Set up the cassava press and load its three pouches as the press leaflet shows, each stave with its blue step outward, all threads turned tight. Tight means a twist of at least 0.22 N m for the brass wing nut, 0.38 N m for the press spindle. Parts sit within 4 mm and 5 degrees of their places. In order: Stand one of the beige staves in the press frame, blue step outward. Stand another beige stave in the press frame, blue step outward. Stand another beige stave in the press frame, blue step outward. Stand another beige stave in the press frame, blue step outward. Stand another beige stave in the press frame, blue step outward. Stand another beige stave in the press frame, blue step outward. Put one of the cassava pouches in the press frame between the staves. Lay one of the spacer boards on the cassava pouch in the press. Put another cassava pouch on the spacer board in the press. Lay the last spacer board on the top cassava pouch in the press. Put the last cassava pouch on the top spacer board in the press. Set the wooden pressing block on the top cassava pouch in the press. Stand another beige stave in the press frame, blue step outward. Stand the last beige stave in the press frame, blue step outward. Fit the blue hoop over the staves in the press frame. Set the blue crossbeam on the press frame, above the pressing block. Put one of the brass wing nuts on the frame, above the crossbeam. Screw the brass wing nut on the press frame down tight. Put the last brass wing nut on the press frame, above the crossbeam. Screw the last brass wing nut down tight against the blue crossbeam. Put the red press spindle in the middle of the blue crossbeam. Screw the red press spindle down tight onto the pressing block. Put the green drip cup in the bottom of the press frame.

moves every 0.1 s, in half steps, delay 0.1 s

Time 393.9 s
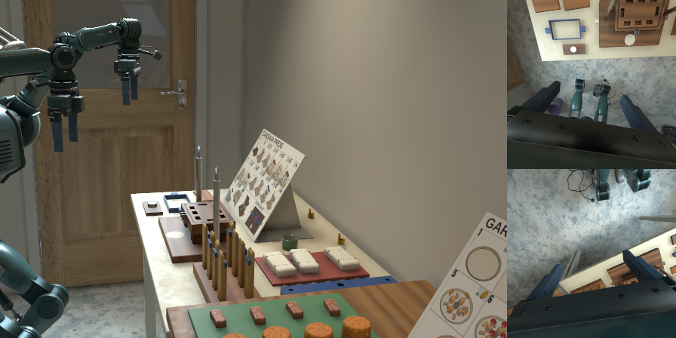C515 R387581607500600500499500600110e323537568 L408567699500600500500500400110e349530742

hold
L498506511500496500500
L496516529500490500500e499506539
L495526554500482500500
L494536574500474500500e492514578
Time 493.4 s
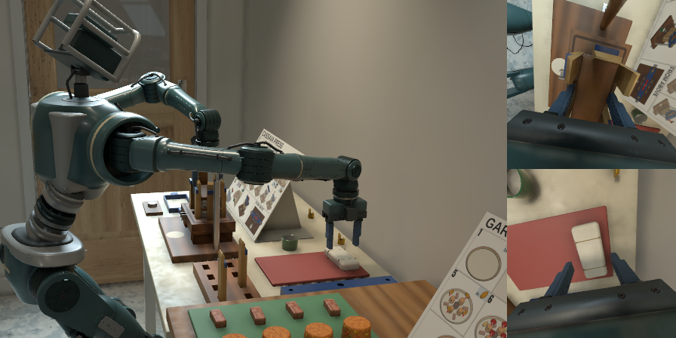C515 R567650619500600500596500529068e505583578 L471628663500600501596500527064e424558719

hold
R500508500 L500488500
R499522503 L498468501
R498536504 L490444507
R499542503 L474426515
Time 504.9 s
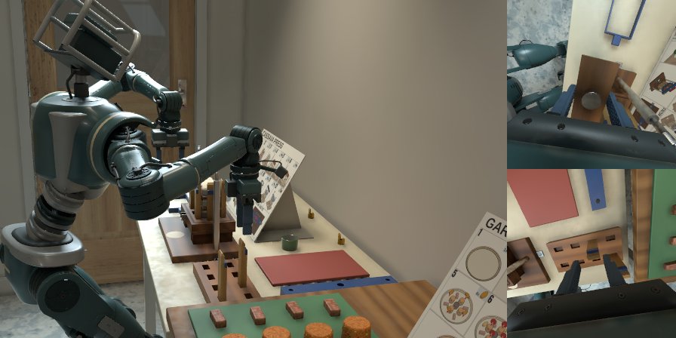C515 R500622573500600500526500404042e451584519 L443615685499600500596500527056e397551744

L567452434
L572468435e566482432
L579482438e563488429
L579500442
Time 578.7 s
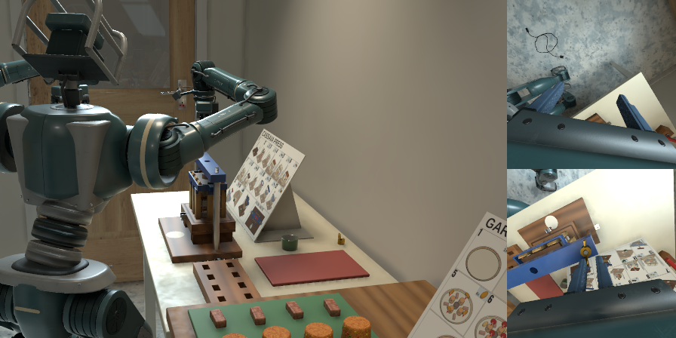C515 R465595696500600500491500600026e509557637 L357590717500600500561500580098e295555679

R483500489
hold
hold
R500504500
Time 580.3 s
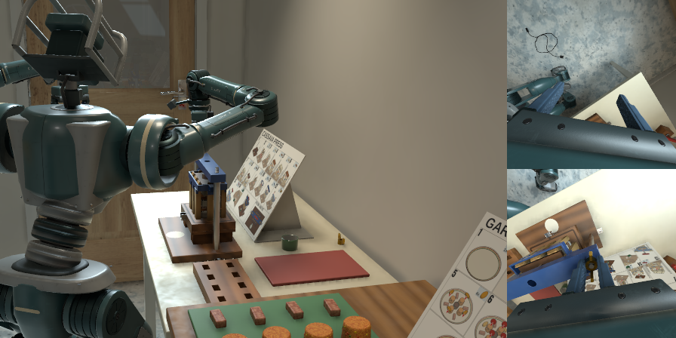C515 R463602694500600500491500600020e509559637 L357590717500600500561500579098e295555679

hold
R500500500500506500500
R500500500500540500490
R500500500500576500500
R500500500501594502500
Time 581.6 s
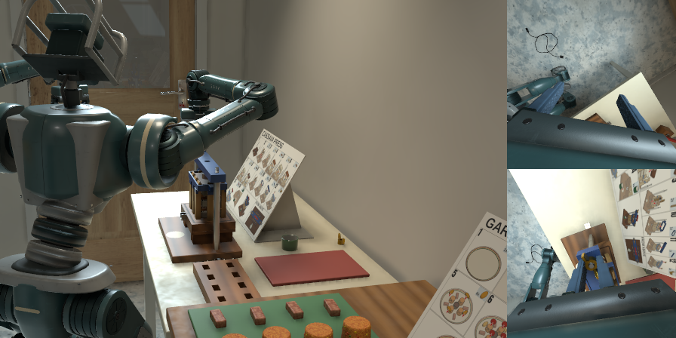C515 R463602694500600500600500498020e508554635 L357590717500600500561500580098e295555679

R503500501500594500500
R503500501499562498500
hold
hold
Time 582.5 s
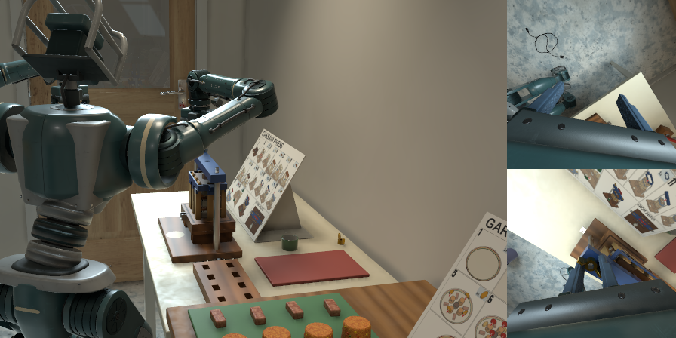C515 R463602694500600499590500456032e508553635 L357590717500600500561500579098e295555679

R500490500
R500470500
R502454499
R508446494e497474488
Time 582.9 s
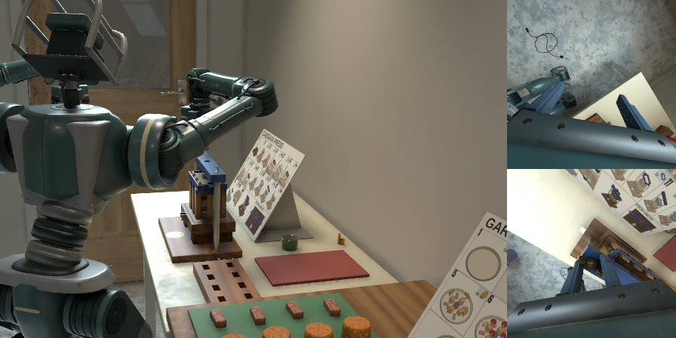C515 R463598694500600499589500455033e507551635 L357590717500600500561500579098e295555679

R531456485500496500504
R559474470500490500500
R583490459500486500500
R596492453500484500500
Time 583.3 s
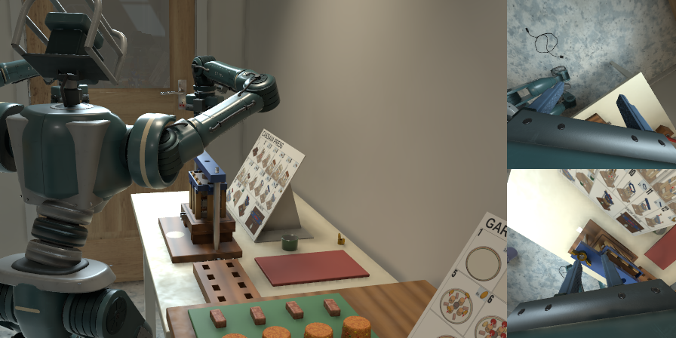C515 R469591691500600500591500458037e510549630 L357590717500600500561500580098e295555679

R598492449500484500500
R598492449500484500500
R599494451499484498500
R599494451499484498500
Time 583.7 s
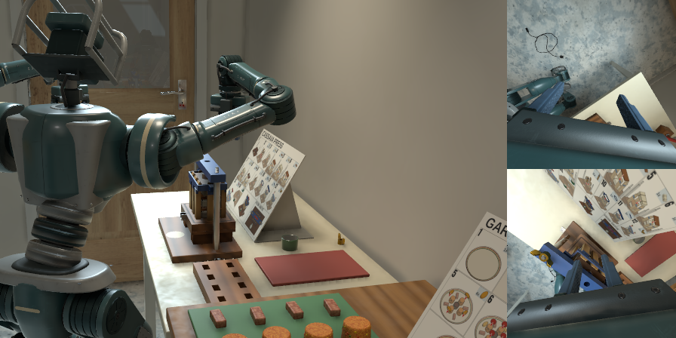C515 R492589680500600501595500470037e521556612 L357590717500600500561500580098e295555679

R598496452499484498500e519520439
R600500452498482501500
R599506454498482501500
R600512455499482498500
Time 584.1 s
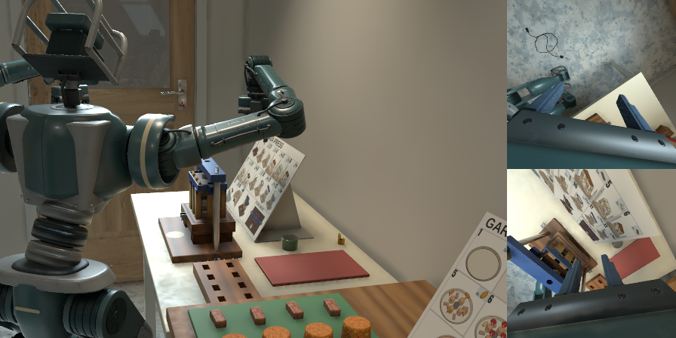C515 R513589669499600500598501482037e525562599 L357590717500600500561500580098e295555679

R601518457499482498500
R599522458499482498500
R598528459499482498500
R595534463499484498500
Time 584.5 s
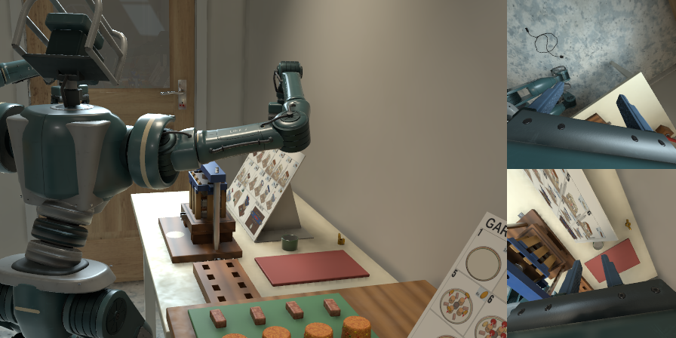C515 R534593660500600500600500495037e527568591 L357590717500600500561500580098e295555679

R591548471500484500500
R580564483500486500500
R568580493501488497500
R557590503501490497500
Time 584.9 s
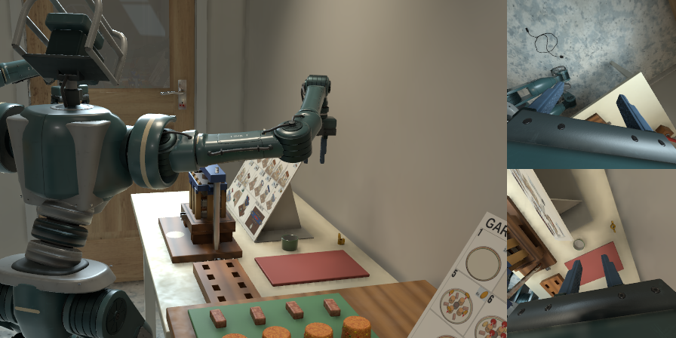C515 R552604655499600500600501505037e528572588 L357590717500600500561500579098e295555679

R550594507500492500500
R549594508500494500500e500506514
R547592509502494499500e501500523
R543586510502494499500e501506526
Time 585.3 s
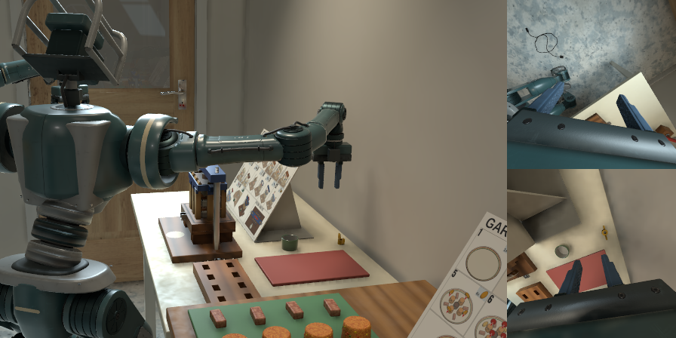C515 R563624656499600499599501511037e528574591 L357590717500600500561500579098e295555679

R535580510502494499500
R526572509
R519566507
R516566509500498500500
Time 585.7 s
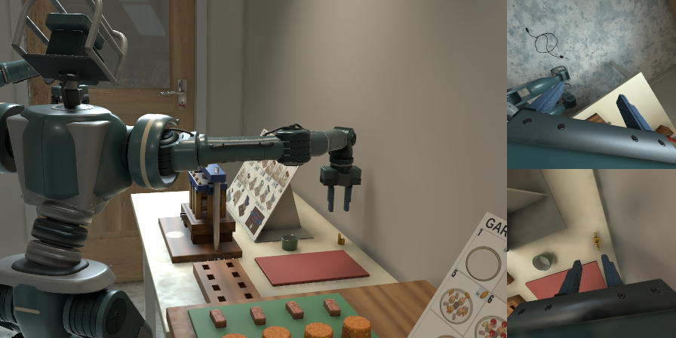C515 R569638657500600500599500514037e528576596 L357590717500600500561500580098e295555679

R514560507
R512546507
R507528503
R503512501
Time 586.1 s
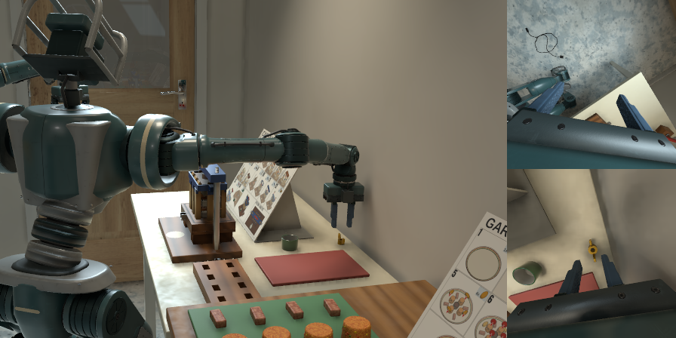C515 R572651659499600500599501515037e527579602 L357590717500600500561500579098e295555679

hold
hold
hold
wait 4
R501514504500498500500
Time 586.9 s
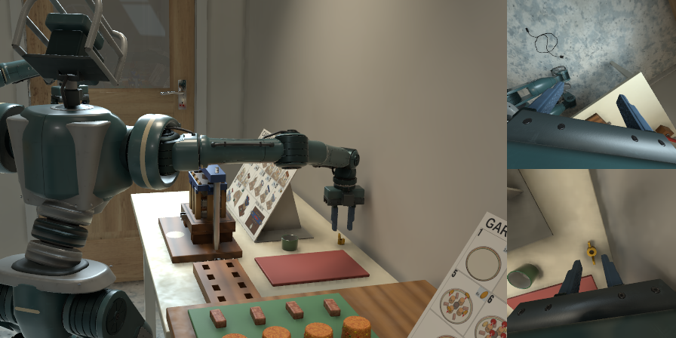C515 R573652659500600500599500515037e527580602 L357590717500600500561500580098e295555679

R500532507
R500542507
R501542502
R500534500
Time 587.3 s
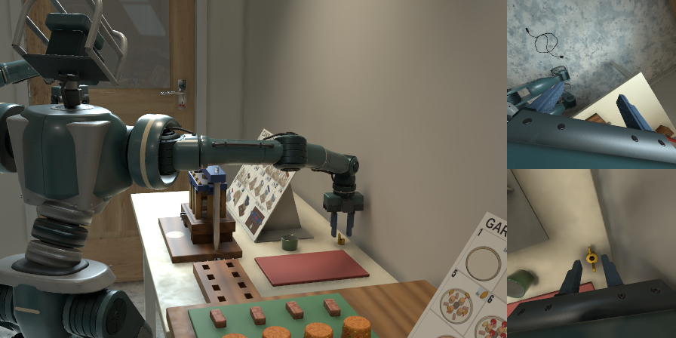C515 R573660660500600500599500516037e527582605 L357590717500600500561500579098e295555679

R500526500500500500475
R500516500
R500508500
hold
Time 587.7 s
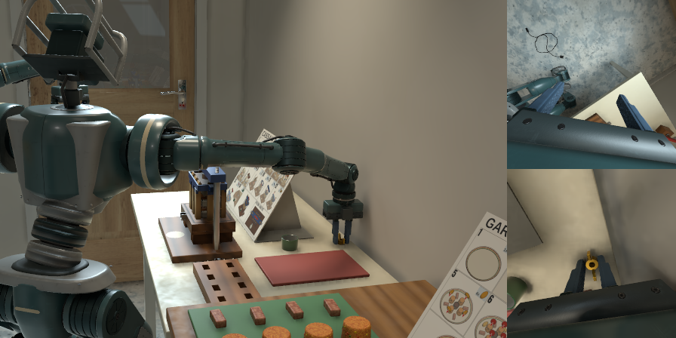C515 R573663660500600500599500515021e526584606 L357590717500600500561500579098e295555679

hold
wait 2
R500480500
R497456499
R489432495500498500500
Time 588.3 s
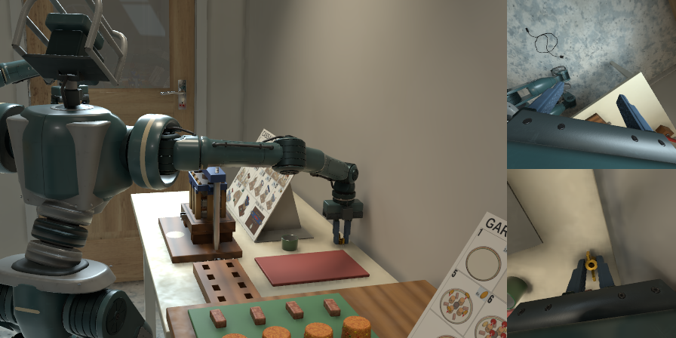C515 R573662660500600500599500516020e527584606 L357590717500600500561500580098e295555679

R484416491500496500500
R479406487500496500500e504466456
R477398487500496500500
R470396487500494500500
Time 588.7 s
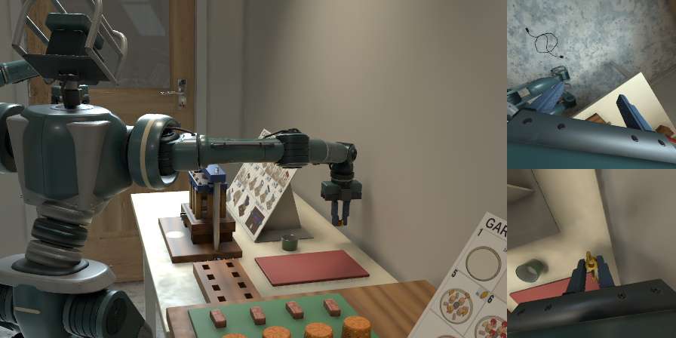C515 R570646658500600500598500518020e528578598 L357590717500600500561500579098e295555679

R462396489498492501500
R453398491498488501500
R448400491498488501500
R448400491500488500500
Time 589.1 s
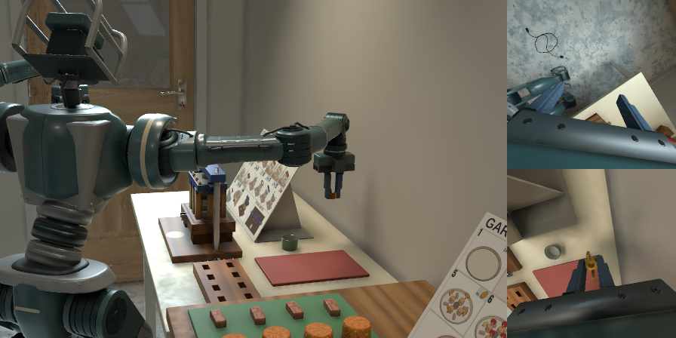C515 R561621656501600500597499525020e528574588 L357590717500600500561500580098e295555679

R446400495498486501500
R438406500498482501500
R426414508498476501500
R415434520498470501500
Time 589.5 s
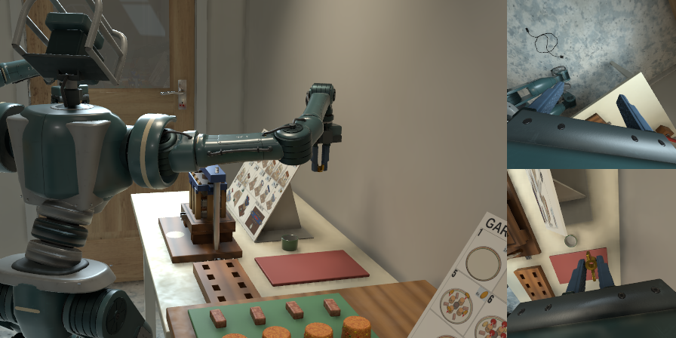C515 R549601655501600500593499536020e527571588 L357590717500600500561500580098e295555679

R406452532498464501500e497472524
R398466539498462501500e496470529
R400472538499462503500e495474532
R401480535499460503500e494478535
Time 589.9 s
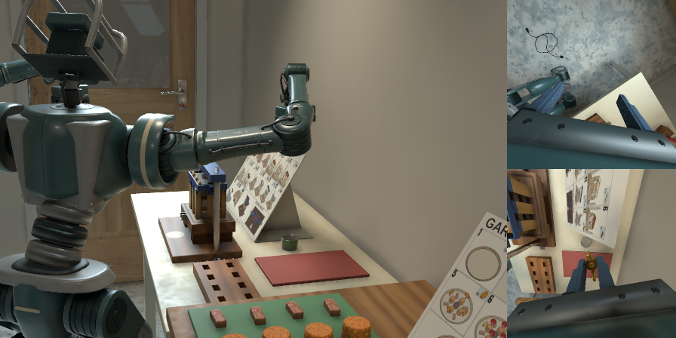C515 R532592660501600500583499555020e527567592 L357590717500600500561500580098e295555679

R403486528501460502500e494478531
R404492518501460502500e493480526
R405496508499460503500
R406502500498460501500
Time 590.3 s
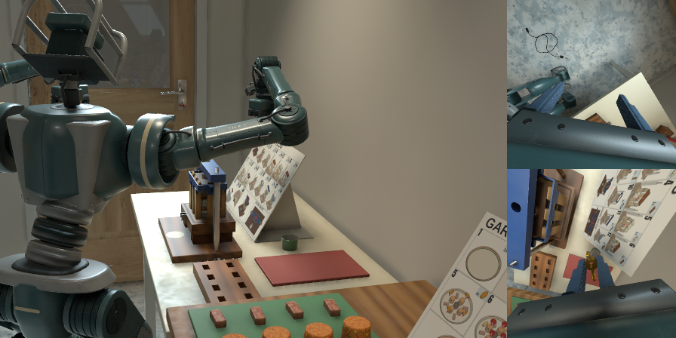C515 R509588666501600500561499579020e525561599 L357590717500600500561500580098e295555679

R406506493500462500500
R407510487501462502500
R407512483499460503500
R407512483498460501500e491480523
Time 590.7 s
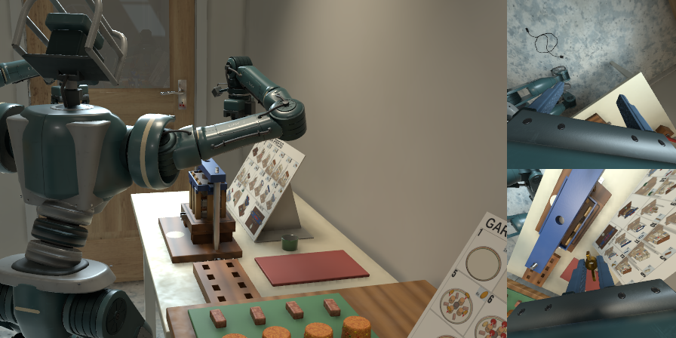C515 R490590664501600501536499593020e524560603 L357590717500600500561500580098e295555679

R408512484498460501500
R408512484498462501500
R408514482499462503500
R410512483499462503500
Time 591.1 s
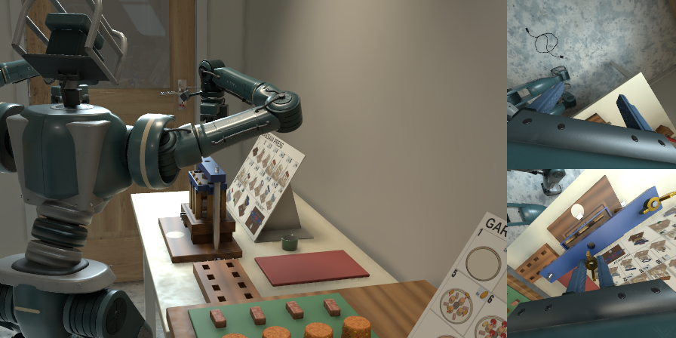C515 R473592661501600500512500599020e522556609 L357590717500600500561500580098e295555679

R415510484500462500500e475472545
R433508489500470500500
R454506492500480500500
R478504496
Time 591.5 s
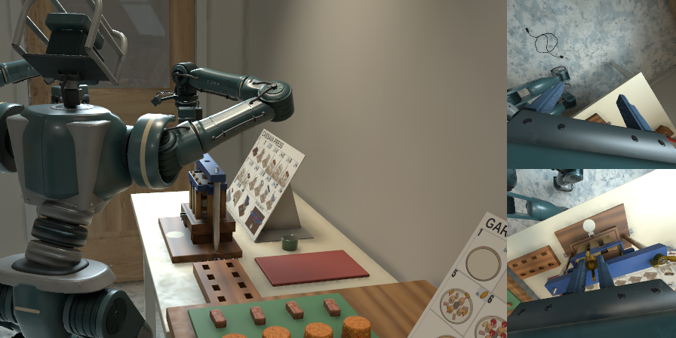C515 R456594658501600500486500599020e517551618 L357590717500600500561500580098e295555679

R492502498499498503500
hold
hold
B500500499
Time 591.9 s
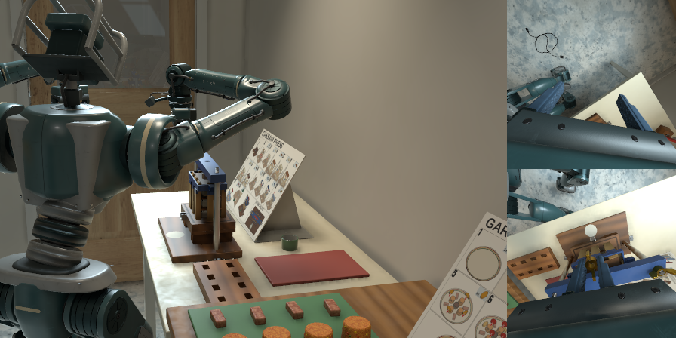C515 R453595657500600500482500598020e516551620 L357590717500600500561500579098e295555679

B502502495
B504504487
B507507477
B510509466
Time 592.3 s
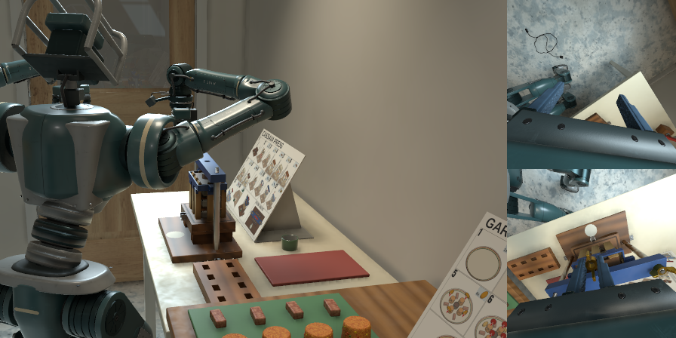C515 R453595657500600500485500599020e516551617 L360590719500600500563500578098e297555684

B513512457
B516514448
B519517441
B521518435
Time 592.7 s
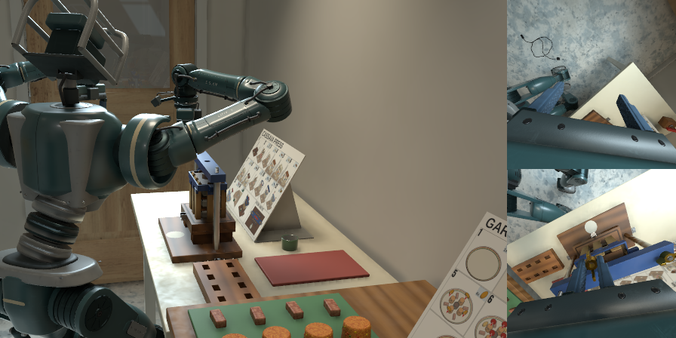C515 R458595656500600500498500600020e515551607 L373590729500600500572500569098e307555705

B522519429
B524520423
B525522419
B526523416
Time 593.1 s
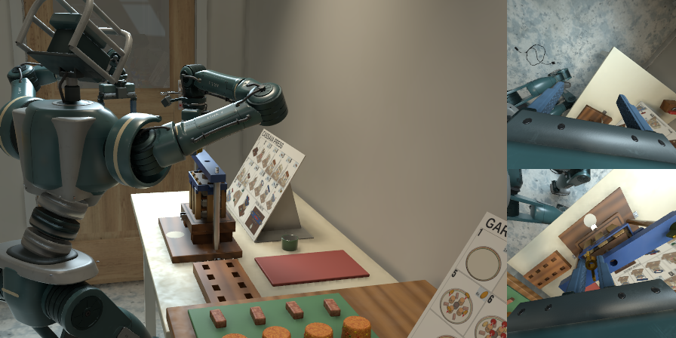C515 R464595652500600500516500599020e511551595 L393590740500600500584500555098e322555725

B527523416
B527522416
B526521418
B525521419
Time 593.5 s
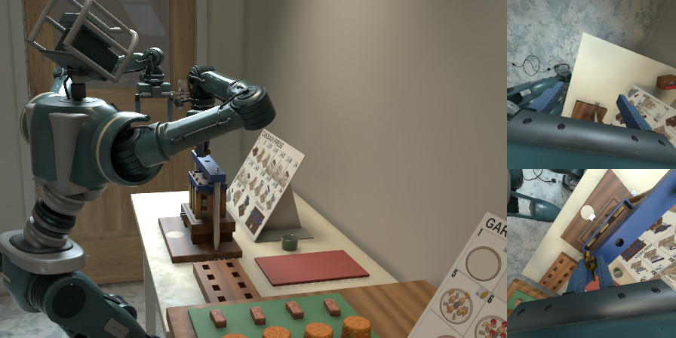C515 R471595646500600500542500591020e500551576 L427590749500600500595500530098e358555757

B524521423
B523520427
B521518433
B518516441
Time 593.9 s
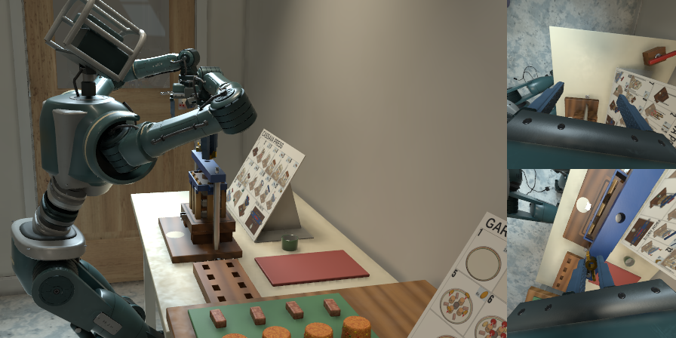C515 R475595640500600500559500581020e491551568 L452590750500600500599500511098e382555769

B516514448
B513512456
B511510465
B507507476
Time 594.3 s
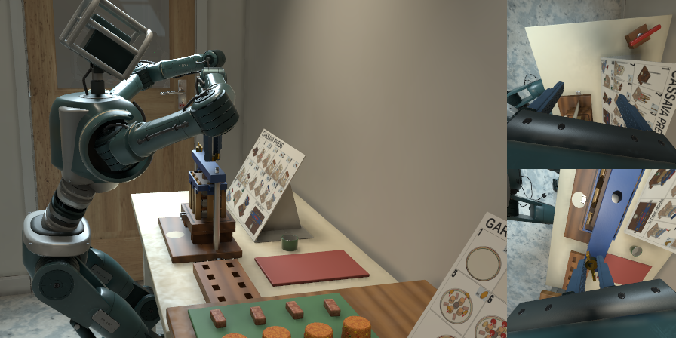C515 R477595634500600500572500569020e480551560 L473590747500600500600500494098e409555778

B504504486
hold
hold
hold
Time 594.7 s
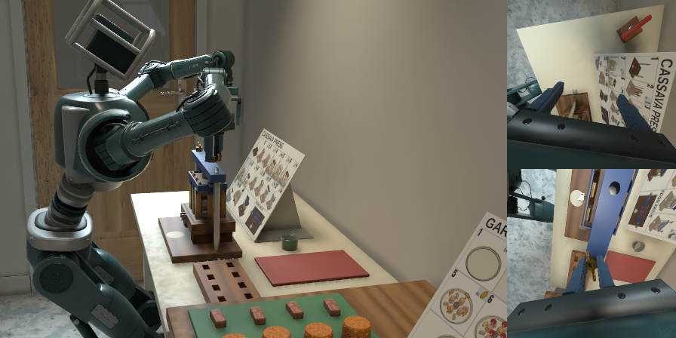C515 R478595633500600500574500567020e479551559 L478590745500600500600500490098e413555779

hold
hold
R504500492500502500500
R508500487500506500500
R507500486500506500500
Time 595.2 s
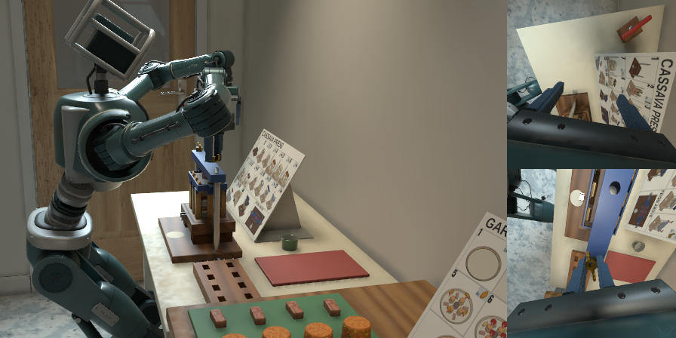C515 R478595632500600500575500566020e478551558 L478590745500600500600500490098e413555779

R507498488499504498500
R503498493499502498500
hold
R500500500
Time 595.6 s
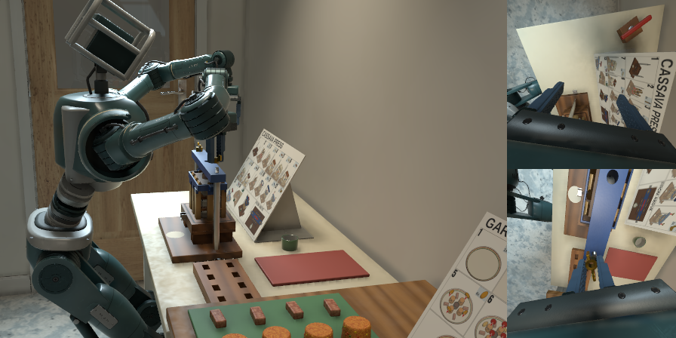C515 R479595630501600500577500564020e477552557 L478590745500600500600500490098e413555779

hold
R501502502
R503508505
R506516506
R506520506
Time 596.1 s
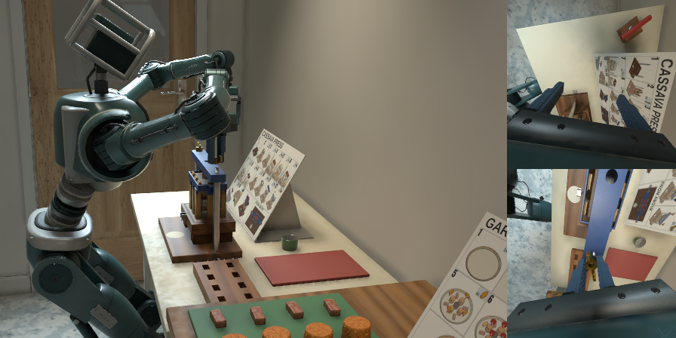C515 R480596631500600500577500564020e478552557 L478590745500600500600500490098e413555779

R502522503
R498520501
R499516498
R499510498
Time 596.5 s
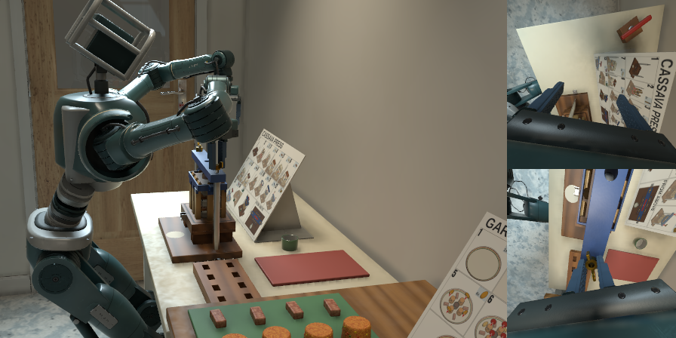C515 R480600632501600500577499564020e479553557 L478590745500600500600500490098e413555779

R499504498499498503500
hold
hold
R499504498500540500500
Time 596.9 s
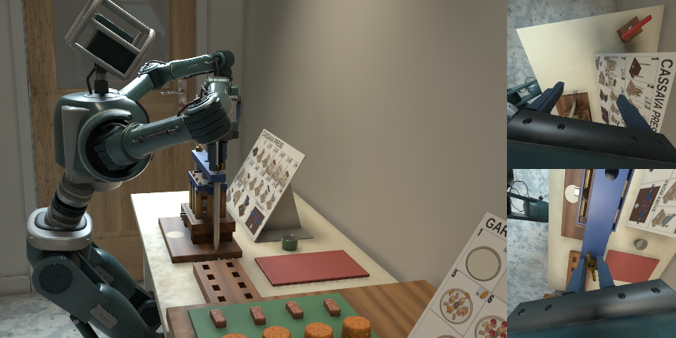C515 R480600632500600500577500564020e479554557 L478590745500600500600500490098e413555779

R499504498500580500500e492486498
R499504498500598500500
R499504498500602500500
R499504498500602500500e492484498
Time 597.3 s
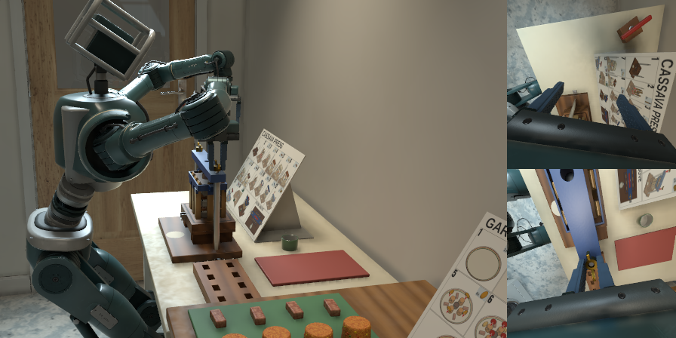C515 R480600632500600500600500507020e478551557 L478590745500600500600500490098e413555779

R499504498500602500500
R499504498500600500500
R501504497500600500500e490484499
R501504497500602500500
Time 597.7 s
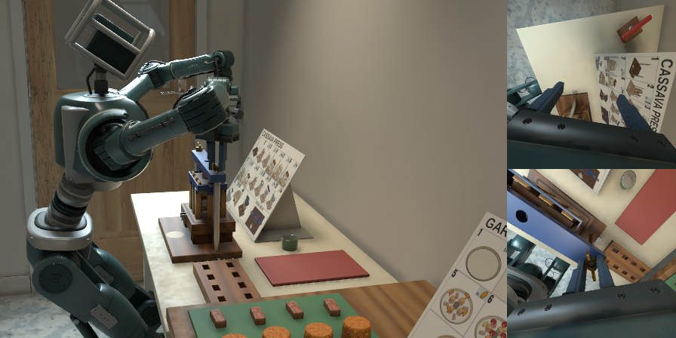C515 R480601632500600501580500440020e476548557 L478590745500600500600500490098e413555779

R501504497500602500500
R501504497500602500500e488482501
R501504497500600500500
R502504496497600499500
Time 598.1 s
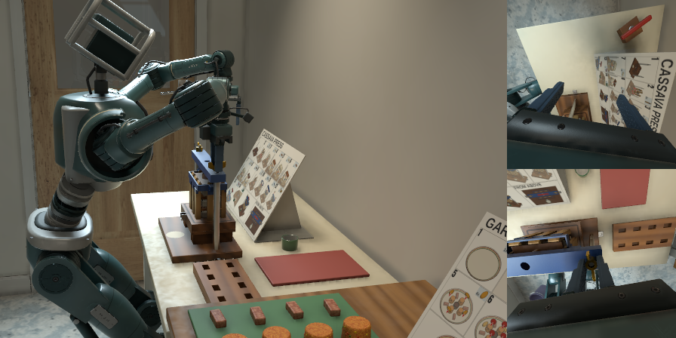C515 R480601632500600501521501402020e473544557 L477590746500600500600500490098e413555779

R502504496497602499500e488478503
R502504496500602500500
R501504494500594500510
R501504494497562499508
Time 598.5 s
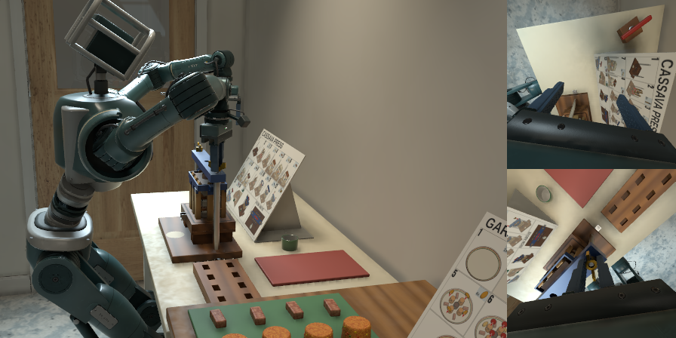C515 R480601632500600501453501412025e471541557 L478590745500600500600500490098e413555779

R501500497499526498500
hold
R501496502
R501484502
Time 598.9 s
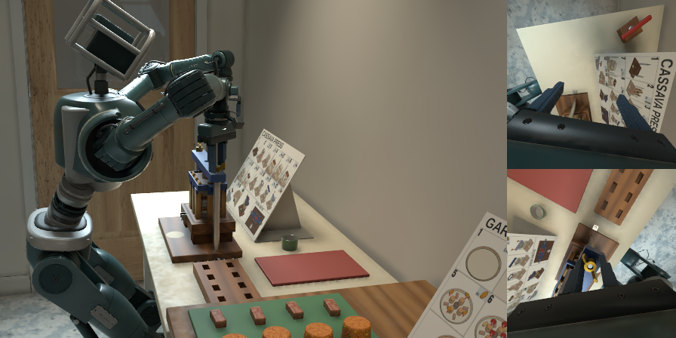C515 R480601631500600500443500418028e471540557 L478590745500600500600500490098e413555779

R501472502
R498476497
R494488492499500503472
R489496483
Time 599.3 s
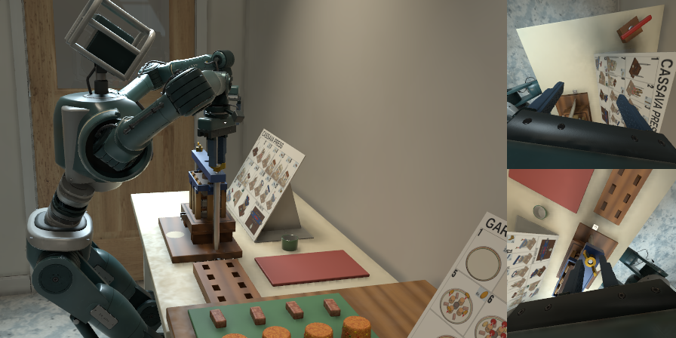C515 R480597631500600500443500418028e470539557 L478590745500600500600500490098e413555779

R486498478500500500500
R483500478
R486504486500498500500
R483504507500486500500e499490506
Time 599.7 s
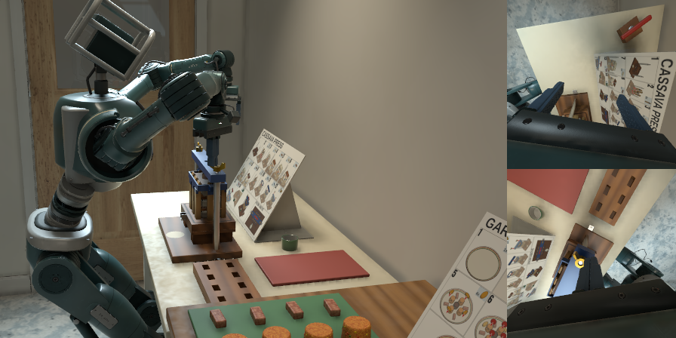C515 R477597627500600500444500417000e467542552 L478590745500600500600500490098e413555779

R480502528500472500500e508480526
R489500541500464500500e518478541
R504502545498462501500
R521502539500462500500
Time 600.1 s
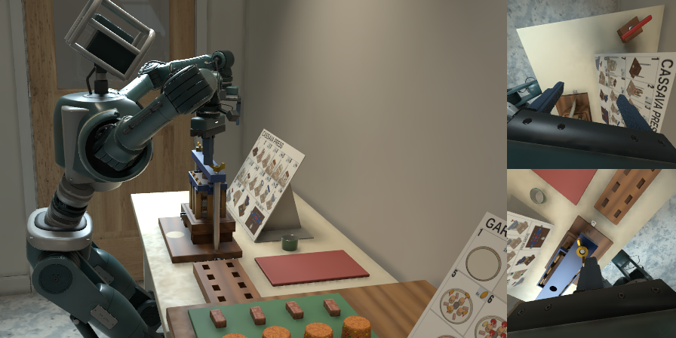C515 R475597634500600500464500407000e470537560 L478590745500600500600500490098e413555779

R533500531500464500500
R543500514500464500500
R546500501500462500500
R543500481502464499500
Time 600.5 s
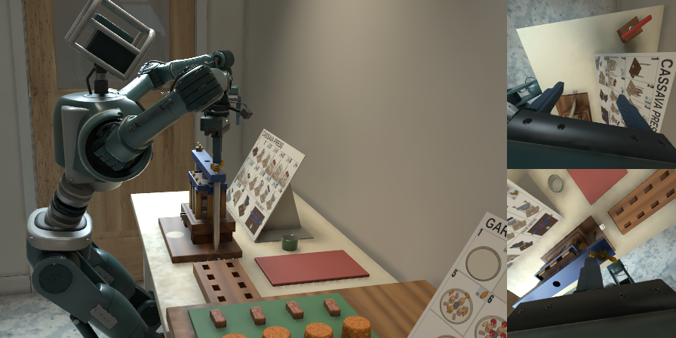C515 R482597638500600499490499400000e475539564 L477590745500600500600500490098e413555779

R533502466500464500500
R516502458500464500500
R499500455500464500500
R482500459500464500500
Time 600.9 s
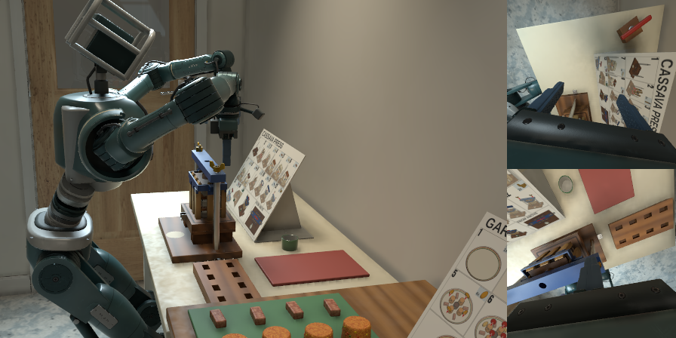C515 R486597630500600500516500401000e473545556 L478590745500600500600500490098e413555779

R471500467500464500500
R478500481500478500500
R490500492498492501500
R497500499
